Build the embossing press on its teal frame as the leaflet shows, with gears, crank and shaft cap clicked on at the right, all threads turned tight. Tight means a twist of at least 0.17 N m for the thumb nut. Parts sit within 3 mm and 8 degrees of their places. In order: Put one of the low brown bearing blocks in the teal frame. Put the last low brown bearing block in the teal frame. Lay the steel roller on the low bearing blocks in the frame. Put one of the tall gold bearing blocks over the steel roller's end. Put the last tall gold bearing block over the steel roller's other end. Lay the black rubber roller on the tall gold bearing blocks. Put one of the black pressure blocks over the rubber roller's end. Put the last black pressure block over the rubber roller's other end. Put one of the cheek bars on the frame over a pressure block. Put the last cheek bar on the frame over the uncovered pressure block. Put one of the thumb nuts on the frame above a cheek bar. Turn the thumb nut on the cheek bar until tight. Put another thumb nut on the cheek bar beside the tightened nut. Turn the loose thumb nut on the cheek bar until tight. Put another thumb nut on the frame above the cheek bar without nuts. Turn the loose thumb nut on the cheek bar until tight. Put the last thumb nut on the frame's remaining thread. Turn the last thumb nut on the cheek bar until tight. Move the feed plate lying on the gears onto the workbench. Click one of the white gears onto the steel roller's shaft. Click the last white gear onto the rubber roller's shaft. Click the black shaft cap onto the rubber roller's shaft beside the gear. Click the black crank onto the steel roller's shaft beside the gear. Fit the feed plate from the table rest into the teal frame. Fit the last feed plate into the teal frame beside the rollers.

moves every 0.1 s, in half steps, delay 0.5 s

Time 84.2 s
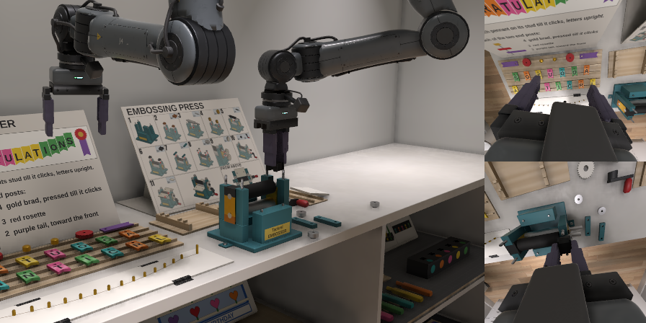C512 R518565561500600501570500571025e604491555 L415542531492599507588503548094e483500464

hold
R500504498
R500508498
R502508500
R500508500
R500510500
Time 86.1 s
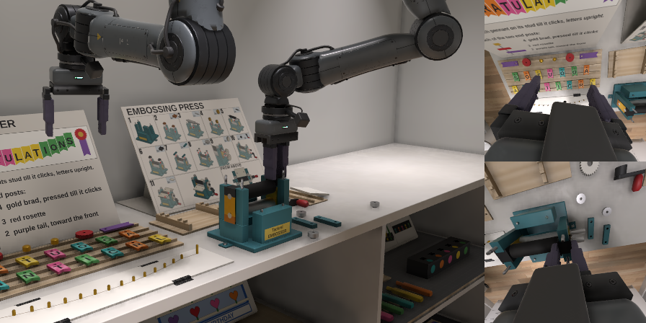C512 R518571561499600500570500571025e603491561 L415542531492599507588503548094e483500464

hold
hold
hold
R500482500
R502464500
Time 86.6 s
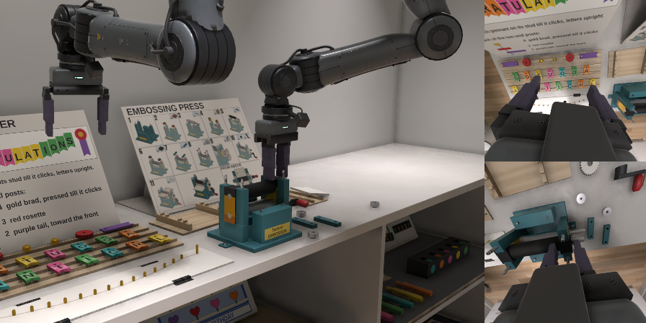C512 R518571560499600500570500571034e603491561 L415542531492599507588503548094e483500464

R511450504
R526450513
R549484522500502500500
R568526529500504500500
R578556537500504500500
R580572538500504500500
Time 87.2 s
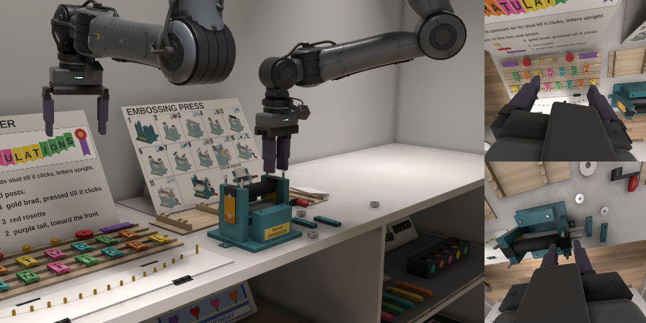C512 R519564561499600500570500571034e605491553 L415542531493599507588503548094e483500464

R581578536500504498500
R577578533e528470554
R556580525500502500500
R533576517
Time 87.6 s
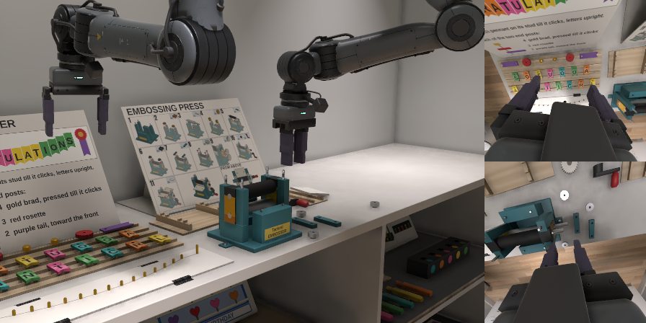C512 R533567567499600500572501570034e615484554 L415542531493599507588503548094e483500464

R513552505
R504526501
R502510500
hold
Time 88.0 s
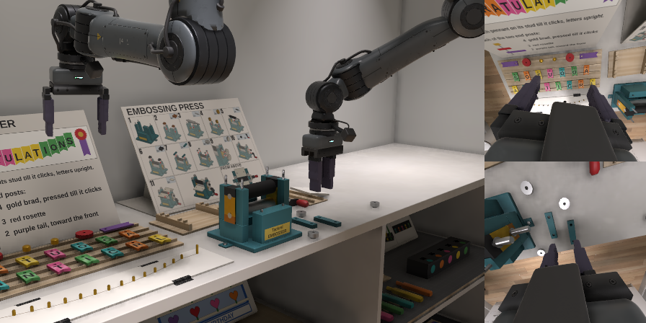C512 R549585574500600500573500568034e621479566 L415542531493599507588503548094e483500464

R500500500
hold
hold
hold
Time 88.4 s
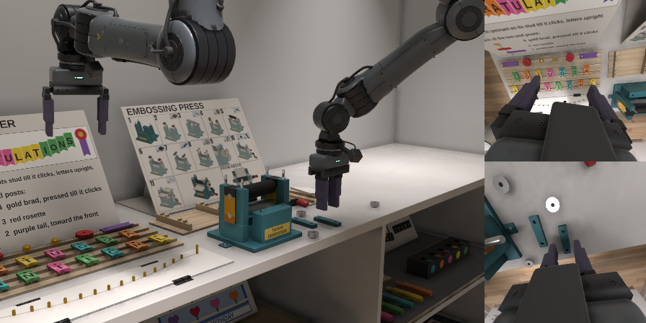C512 R551593575500600500574500568034e619480567 L415542531492599507588503548094e483500464

R500510500
R500522500
R498530500
R498534500
R500528498
R500518500
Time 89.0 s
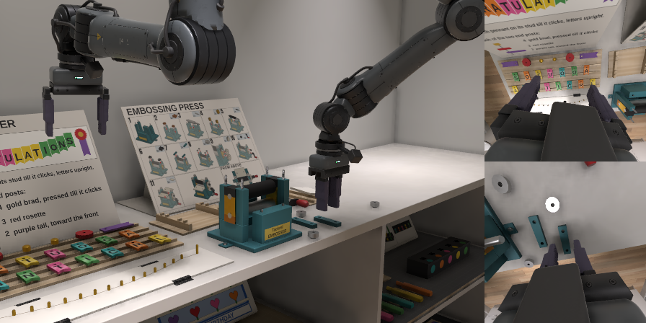C512 R551593575500600500574500568034e619480567 L415542531493599507588503548094e483500464

hold
R500502500
R500500500500500500467
hold
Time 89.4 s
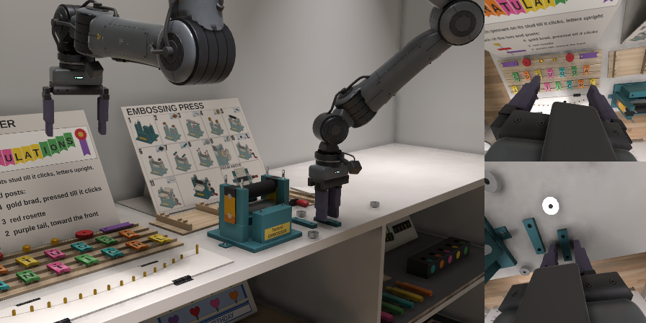C512 R551601575500600500574500568034e615484566 L415542531492599507588503548094e483500464

hold
hold
hold
hold
hold
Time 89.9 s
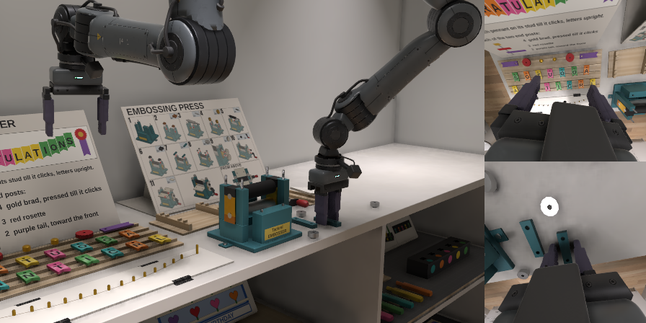C512 R551602575500600500574500568034e614484566 L415542531492599507588503548094e483500464

hold
R500482500
R500458500
R502428500
R498402498e544464502
R495388495e540466495
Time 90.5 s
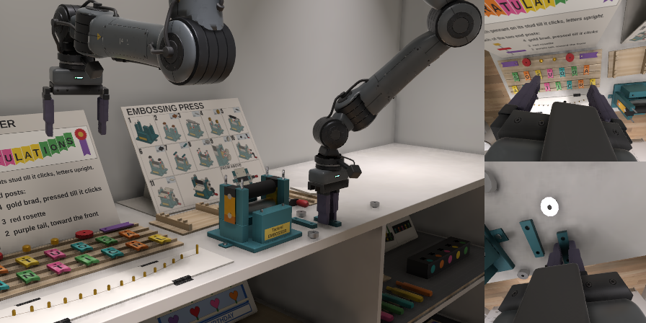C512 R551602575500600500574500568017e614484566 L415542531492599507588503548094e483500464

R485386491e525480476
R458406474
R431430454500498500500
R410458440
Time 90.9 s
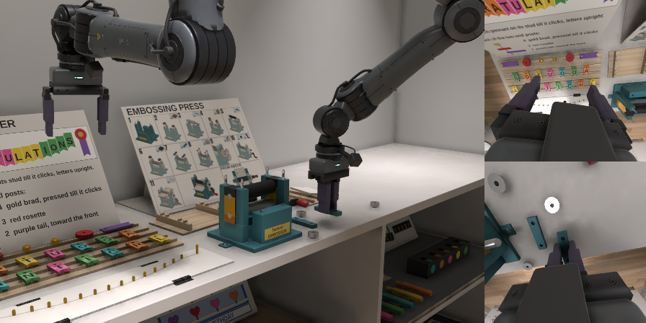C512 R551589575500600500574500568017e622478567 L415542531493599507588503548094e483500464

R403478434500498500500
R399486434
R399486434500498500500
R399488432498496500500
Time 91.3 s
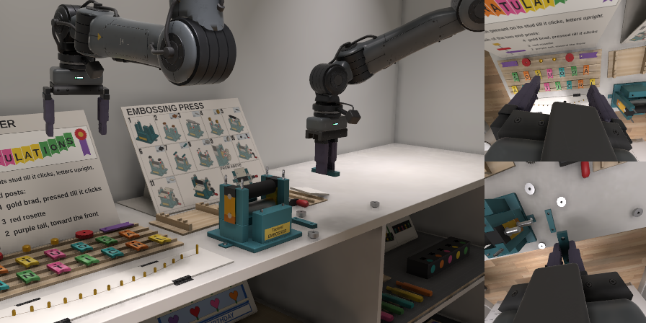C512 R546569572500600500574500568017e624476562 L415542531493599507588503548094e483500464

R401488432
R406488437500498500500
R417490445
R442506462500498502500
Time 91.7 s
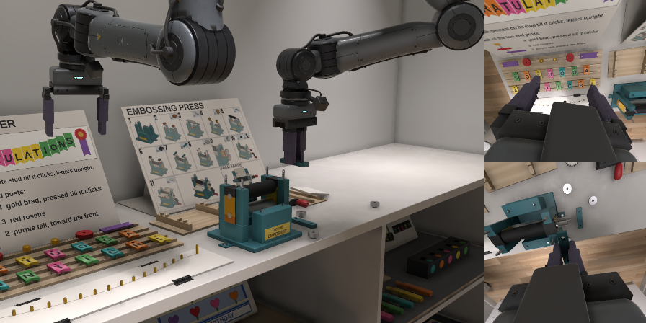C512 R523562556500600501572500569017e606490556 L415542531492599507588503548094e483500464

R471522480
R491524494
R496518497
R500510498
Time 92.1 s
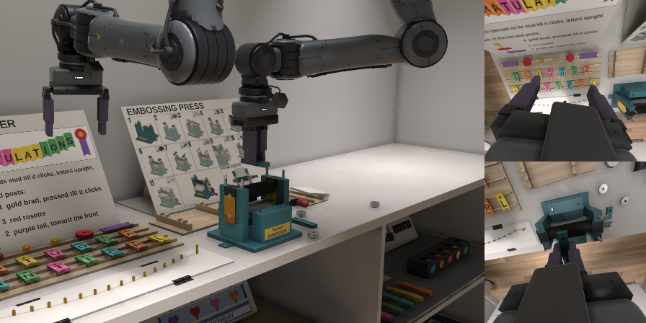C512 R501559542500600501571499571017e586498555 L415542531492599507588503548094e483500464

hold
hold
hold
R500502502
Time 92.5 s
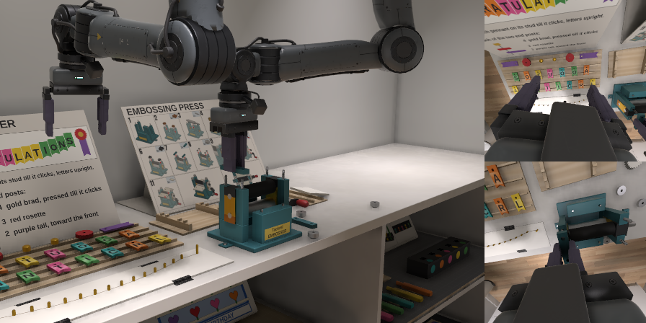C512 R495563538500600500570500571017e581499558 L415542531492599507588503548094e483500464

R500506502502500500500
R500508502
R500508500
R500510500
R500510500
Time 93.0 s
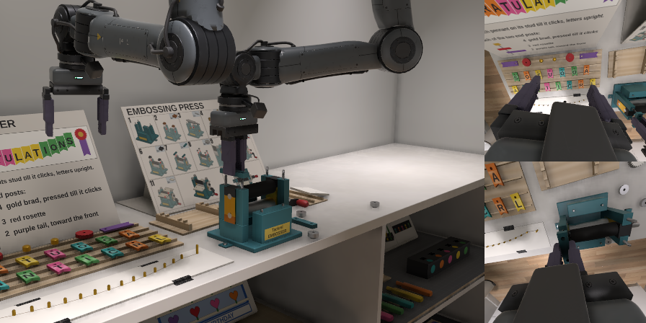C512 R495564538500600500570500571017e581499558 L415542531492599507588503548094e483500464

R500508500
R498508500
R500510500
R500510500
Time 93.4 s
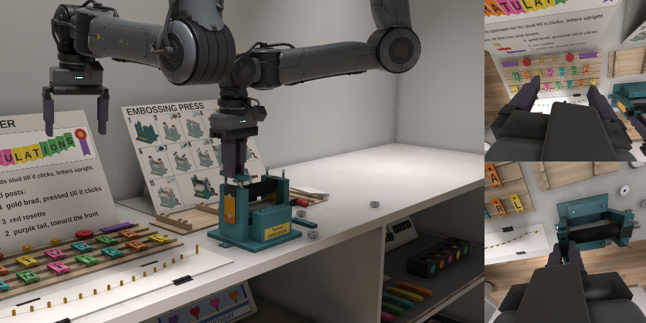C512 R495565538499600501570500571017e580499560 L415542531492599507588503548094e483500464

R500510500
R500508500
R500506500
Re491500506
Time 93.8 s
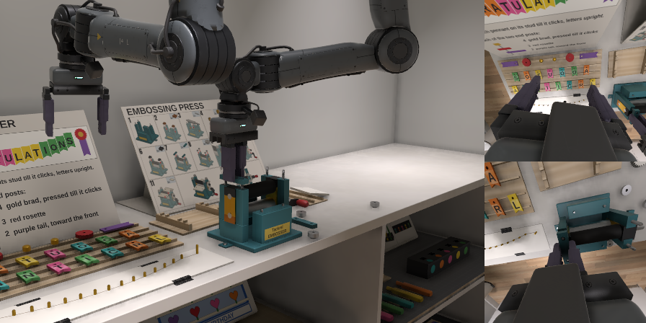C512 R495568538499600501570500571017e579499562 L415542531492599507588503548094e483500464

hold
hold
hold
hold
